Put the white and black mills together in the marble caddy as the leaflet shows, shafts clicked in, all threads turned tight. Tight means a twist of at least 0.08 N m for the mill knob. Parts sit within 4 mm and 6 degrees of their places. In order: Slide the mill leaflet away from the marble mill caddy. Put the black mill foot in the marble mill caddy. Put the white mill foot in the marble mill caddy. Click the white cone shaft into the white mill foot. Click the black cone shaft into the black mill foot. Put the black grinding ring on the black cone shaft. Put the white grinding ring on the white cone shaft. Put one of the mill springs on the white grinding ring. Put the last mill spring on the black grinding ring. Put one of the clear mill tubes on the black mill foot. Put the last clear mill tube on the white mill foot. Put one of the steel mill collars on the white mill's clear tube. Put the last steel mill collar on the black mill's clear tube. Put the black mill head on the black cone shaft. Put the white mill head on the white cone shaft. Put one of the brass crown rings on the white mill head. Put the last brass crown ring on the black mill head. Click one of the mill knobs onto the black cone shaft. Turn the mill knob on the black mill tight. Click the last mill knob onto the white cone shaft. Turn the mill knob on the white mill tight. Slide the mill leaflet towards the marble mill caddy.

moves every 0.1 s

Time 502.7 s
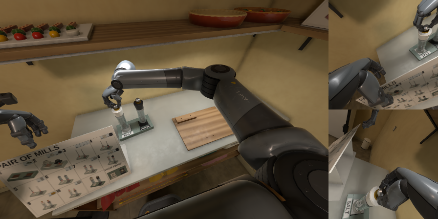C547 R433604357501600500401501516018t517531623i525566624m506564624r487540562e542547329 L387583300517594470550466420060t517491624i527415625m506415625r484415621e379522207 E484547

R498499499500542501500t502510498i499493499r500500497
R498499500500545501500t502511497m500496499r500500497
R499500500500548501500
R500500500500550500500r500501498e474502496
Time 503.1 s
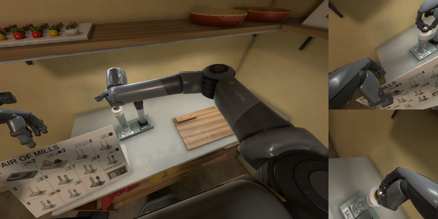C547 R433603357500600499433500574017t516531623i525565625m506563624r487540559e540547329 L387583300517594470550466420060t517491624i527415625m506415625r484415621e379522207 E484547

R499499499500551500500
R499500500500551500500e459501490
R499500500500551500500r500501499
R500500499500551499500
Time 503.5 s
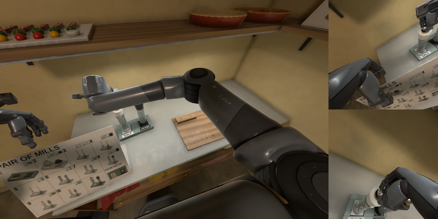C547 R433604357499600500503500600017t516531623i525565625m506564624r487541557e524549325 L388584300517594470550466420060t517491624i527415625m506415625r484415621e379522207 E484547

R501500498500543499500t501506499i500496499m500498499
R501500498500525499500t500501500i500499500m500499500r500499501
R501500499500511499500t500499500i500501500m500501500
Rt500499500i500502500m500502500
